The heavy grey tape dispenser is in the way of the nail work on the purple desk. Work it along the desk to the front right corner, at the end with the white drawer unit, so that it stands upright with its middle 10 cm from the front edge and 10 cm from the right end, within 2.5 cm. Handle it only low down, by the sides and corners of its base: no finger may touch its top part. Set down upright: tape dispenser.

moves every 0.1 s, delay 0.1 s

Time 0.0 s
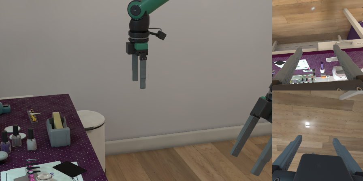C519 R501616610500600500471500596080e542511595 L558615466454588486529500404080e635526489

hold
B501498495
B502493483
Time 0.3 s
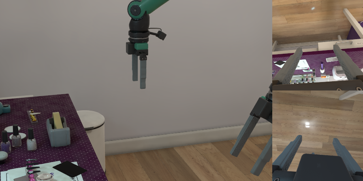C519 R501616610500600500471500596080e542511595 L558615466454588486529500404080e635526489

B503485467
B504478451
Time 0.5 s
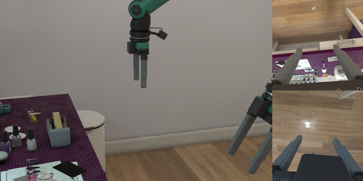C519 R503616614500600500474500597080e543511597 L555615468453588487526500403080e633526489

B505473439
B506470431
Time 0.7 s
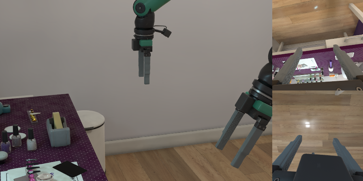C519 R507616626500600500481500598080e545511605 L548615477453588491518500402080e629526491

B506469428
B506469430
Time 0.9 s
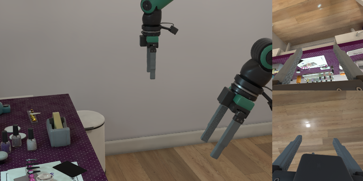C519 R512616637500600500489500599080e550511616 L542615485452588494511500401080e622526494

B505472437
B504477447
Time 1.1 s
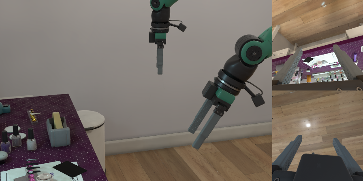C519 R522616655500600500502500600080e555511626 L533615500452588500498500400080e614526498

B503484462
B502491479
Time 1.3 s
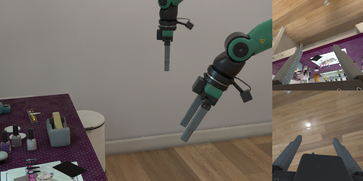C519 R528615663500600500507500600080e561511635 L529615508452588503493500400080e609526502

B502496489
B504495485
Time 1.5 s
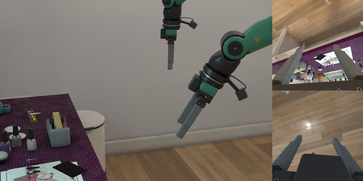C519 R532616668500600500511500599080e564511638 L527615513452588505489500401080e607526504

B508489469
B513482452
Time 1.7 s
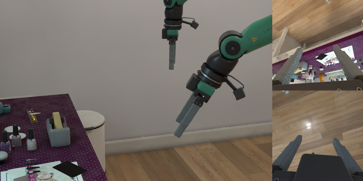C519 R534616670500600500514500599080e565511639 L525615515452588506486500401080e606526504

B516476439
B518473431
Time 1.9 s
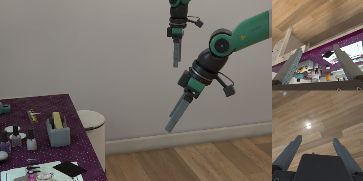C519 R540616679500600500521500598080e568511644 L520615525453588510479500402080e600526507

B518471428
B517472430
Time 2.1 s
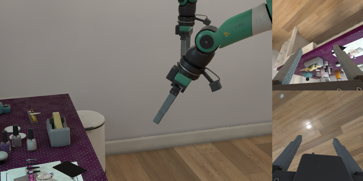C519 R550616690500600500531500595080e574511652 L514615539454588515469500405080e593526512

B516475436
B513480447
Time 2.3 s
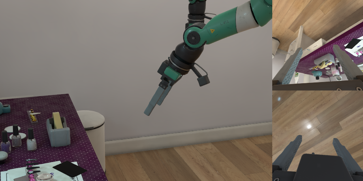C519 R561615700500600500540500591080e581511660 L510615553456588519460500409080e585526519

B510486461
B505492479
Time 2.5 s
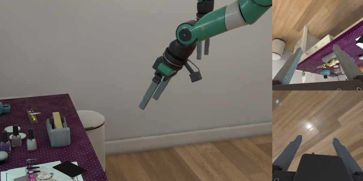C519 R568615705500600500546500589080e587511666 L508615561457588522454500411080e580526525

B503497489
B506497485
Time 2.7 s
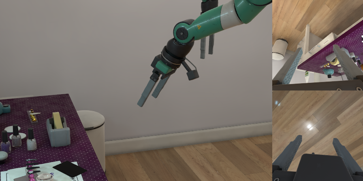C519 R572615708500600500549500587080e590511668 L507615567458588523451500413080e577526527

B512494470
B518489453
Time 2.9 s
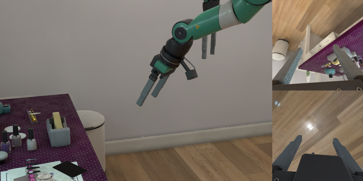C519 R575616709500600500551500586080e591511669 L506615570458588524449500414080e576526528

B523486440
B527483431
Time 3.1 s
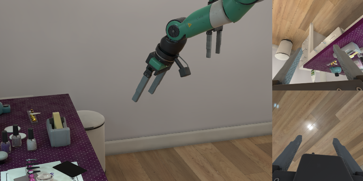C519 R582616714500600500557500582080e594511671 L503615580460588528442500418080e571526532

B528482427
B527482428
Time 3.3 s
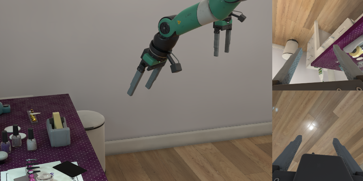C519 R589616718500600500563500577080e600511676 L501615590462588530436500423080e563526539

B524484435
B521487445
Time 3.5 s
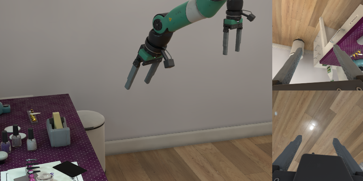C519 R604616724500600500573500568080e607511680 L499615609467588535427500432080e556526548

B516491458
B510495473
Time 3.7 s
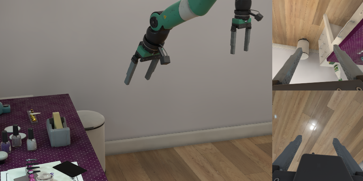C519 R612615726500600500578500563080e613511682 L499615619470588537422500437080e551526555

hold
hold
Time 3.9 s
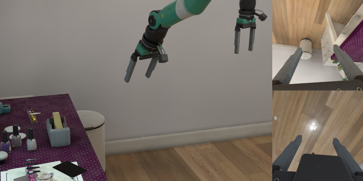C519 R616615727500600500580500560080e616511683 L499615624471588538420500440080e548526559

hold
hold
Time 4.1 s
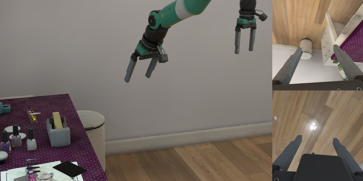C519 R615616727500600500580500560080e616511683 L499615623471588538420500440080e548526559

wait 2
L497500499499501502500
L490499497498502505500
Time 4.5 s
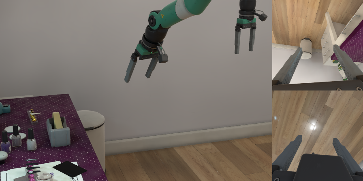C519 R615616727500600500580500560080e616511683 L499615623471588538420500440080e548526559

L480499494497503509500
L470497491495505514500
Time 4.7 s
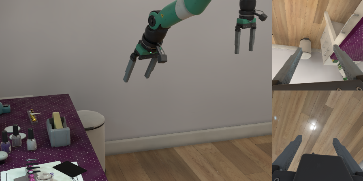C519 R615616727500600500580500560080e616511683 L499615623469587538420498441080e548526559

L460495487492508519500
L452492483489511524500
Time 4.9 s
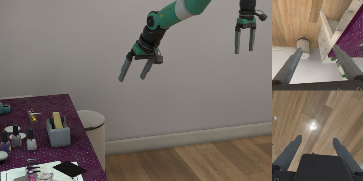C519 R615616727500600500580500560080e616511683 L493614621463585537418489444080e548527560

L446490479485513528500
L442487475481516531500
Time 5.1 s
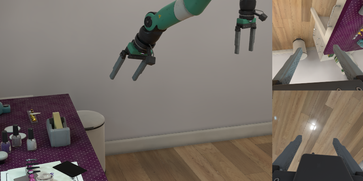C519 R615616727500600500580500560080e616511683 L485613619454582534417474450080e548527562

L440484473476519533500
L439480471472523535500
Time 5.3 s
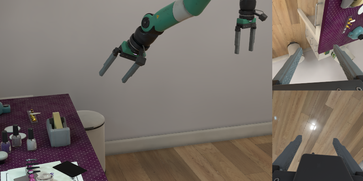C519 R615616727500600500580500560080e616511683 L476611615443576530419455461080e548527564

L440476472468526535500
L441472476464529536500
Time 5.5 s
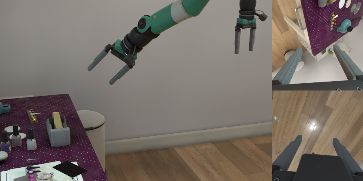C519 R615616727500600500580500560080e616511683 L466608610433569527426435481080e548528567

L440467482461533537500
L438461490458537538500
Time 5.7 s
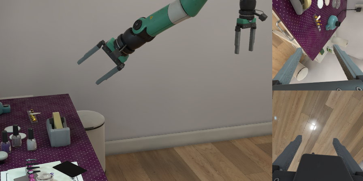C519 R615616727500600500580500560080e616511683 L456604607424560526440421506080e546528569

L437455495455540539500
L437451498453543539500
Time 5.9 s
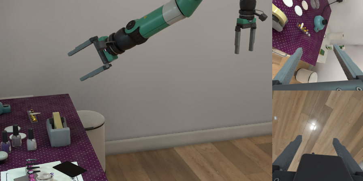C519 R615616727500600500580500560080e616511683 L446598605418549530462415537080e543529572

L442452495452545538500
L450458488451545535500
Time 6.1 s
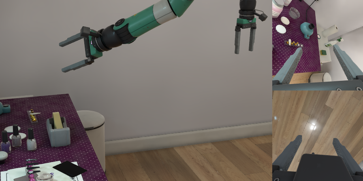C519 R615616727500600500580500560080e616511683 L436589605417540539494424565080e538529575

L463470476452544530500
L476482462452542524500
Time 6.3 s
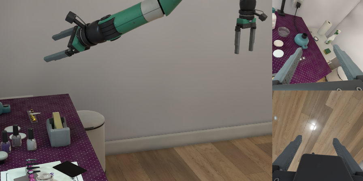C519 R615616727500600500580500560080e616511683 L429584604419536547518440578080e530529575

L489494447454540517500
L502503435456538511500
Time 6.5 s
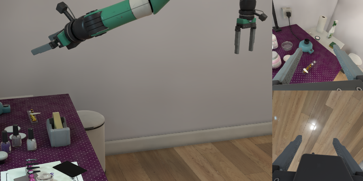C519 R615616727500600500580500560080e616511683 L423579597428540557551475582080e523528573

L514508425460535505500
L524510419464531499500
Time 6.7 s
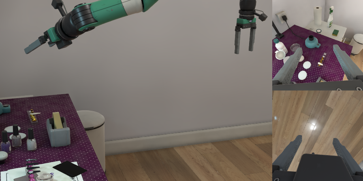C519 R615616727500600500580500560080e616511683 L424580586438550560569498573080e516526568

L532509418469527495500
L537507421474523492500
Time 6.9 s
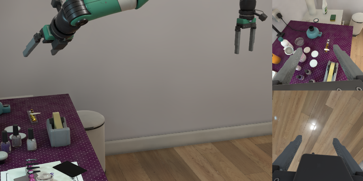C519 R615616727500600500580500560080e616511683 L428582573448562558580512559080e512524563

L540503428479520490500
L539500438484516490500
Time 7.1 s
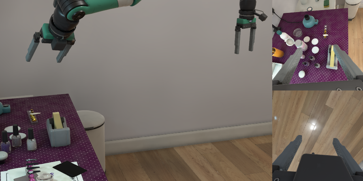C519 R615616727500600500580500560080e616511683 L434583559458572555587516546080e509522558

L535498449488513490500
L528498462492509492500
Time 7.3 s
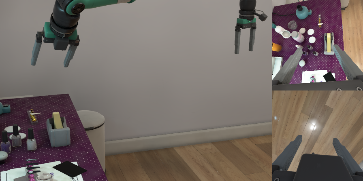C519 R615616727500600500580500560080e616511683 L439583551465578552591515538080e507520553

L519498475494506494500
L510499488
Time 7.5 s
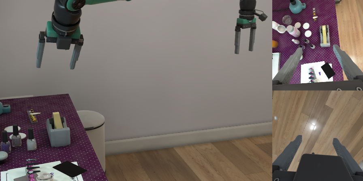C519 R615616727500600500580500560080e616511683 L446582543473583549594512531080e507518550

hold
hold
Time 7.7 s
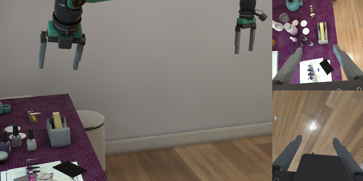C519 R615616727500600500580500560080e616511683 L447582541475584548595511529080e506518549

L500500500
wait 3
R500503500e500503500 L500503500e500503500
R500508500e500508500 L500508500e500508500
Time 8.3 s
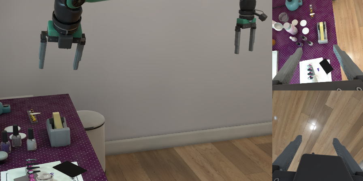C519 R615616727500600500580500560080e616511683 L447582540476584548595511529080e506518549

R500515500e500515500 L500515500e500514500
R500521500e500521500 L500521500e500521500
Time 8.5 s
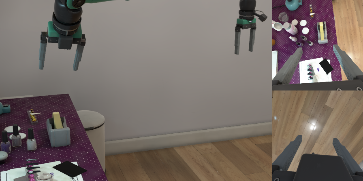C519 R615616727500600500580500560080e616512683 L447583541476584548595511529080e506518549

R500527500e500519507 L500526500e499525499
R500532501e500518510 L500531500e499527499
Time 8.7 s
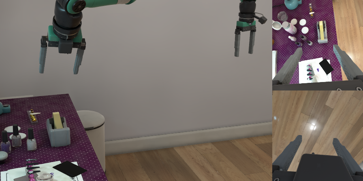C519 R615620727500600500580500560080e616515683 L447586540476584548595511529080e506521549

R500535501e500522508 L500535500e499528499
R500534501e500527503 L500535500e499529499
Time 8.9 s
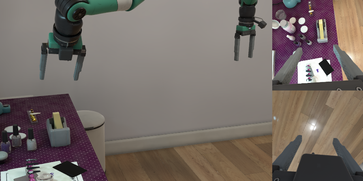C519 R615623726500600500580500560080e616518685 L447589540476584548595511529080e506526548

R500532501e500529500 L500531500e500529500
R500532501e500530500 L500530500e500529500
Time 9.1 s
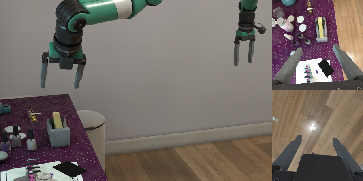C519 R615629726500600501580500560080e616523686 L447595541476584548595510529080e506531548

R500531501e500529500 L500530500e500529500
R500531501e500530500 L500530500e500529500
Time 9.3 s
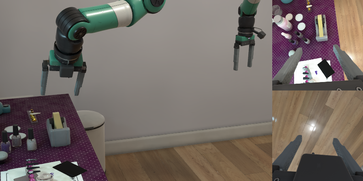C519 R615635726500600501580499560080e616528686 L447602540476584548595511529080e506536548

R500531501e500530500 L500530500e500529500
R500531501e500530500 L500529500e500529500
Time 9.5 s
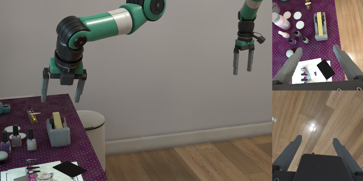C519 R615640726500600501580499560080e616532686 L447607540476584548595510529080e506541548

R500531501e500529500 L500529500e500529500
R500532501e500530499 L500530500e500529500
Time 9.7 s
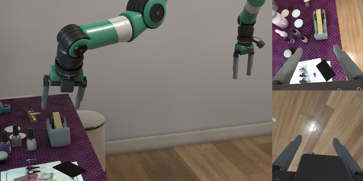C519 R615645726500600501580499560080e616537686 L447612540476584548595510529080e506546548

R500531501e500530500 L500530501e500529500
R500532501e500530499 L500531501e500529500
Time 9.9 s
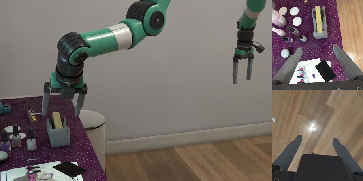C519 R615650726500600501580499560080e616542686 L447616540476584548595510529080e506551548

R500531501e500530499 L500531500e500529500
R500531501e500530500 L500530500e500529500
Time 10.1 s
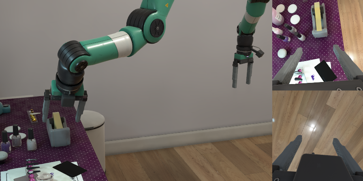C519 R615655726500600501580499560080e616547686 L447622541476584548595510529080e506556548

R500531501e500530500 L500529500e500529500
R500531501e500529500 L500529500e500529500
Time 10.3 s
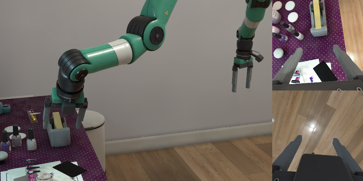C519 R615660726500600501580499560080e616552686 L447627541476584548595510529080e506561548

R500530501e500529500 L500529500e500529500
R500528501e500530499 L500527500e500530500
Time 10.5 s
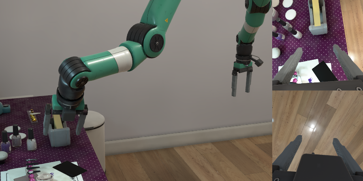C519 R615665726500600501580499560080e616557686 L447631541476584548595510529080e506566548

R500523501e500537489 L500523500e501529501
R500517501e500530489 L500517500e501522501
